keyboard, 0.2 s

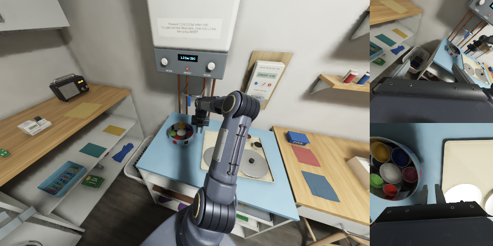R 98 603 598, 0 100 0, 99 0 -13, 18. L -453 400 82, 14 41 90, 93 -35 1, 110. Base. Head -41 41. Camera 1487, 0 66 75, 100 0 0

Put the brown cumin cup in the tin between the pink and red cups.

R> d46 w2 x3
